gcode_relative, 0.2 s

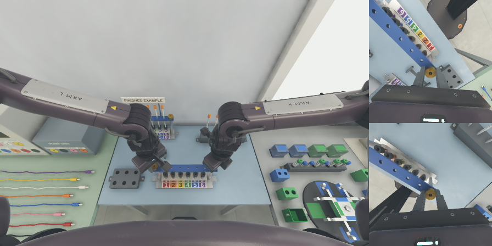R 355 -120 1014, 0 0 -100, 63 -77 0, 25. L 356 120 1013, 0 0 -100, -70 72 0, 27. Base. Head 0 52. Camera 132 -1 1586, 61 0 -79, 0 -100 0

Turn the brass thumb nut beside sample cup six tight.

T1 G91 G1 X0.6 Y0.5 Z0.9 A0.0 B0.0 C-15.6 S16.1
T2 G91 G1 X0.6 Y-0.4 Z-0.2 A-0.1 B0.0 C-15.7 S15.6
